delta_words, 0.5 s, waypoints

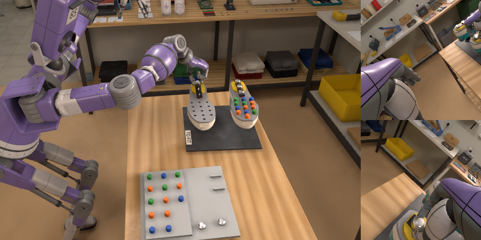R 64 745 1253, 0 100 0, 94 0 33, 8, tips 14 30 124, 16 62 125, 6 43 69, -10 41 61. L -223 553 1521, 0 100 0, -100 0 -10, 96, tips 15 12 123, 21 -106 124, 4 -106 125, -13 -107 122. Base. Camera 911, -1 60 80, 100 1 0

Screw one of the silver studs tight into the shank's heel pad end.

R right 0 cw 9 close 8t507536484i506465482m500500495r500501496 L right 0 B500500500
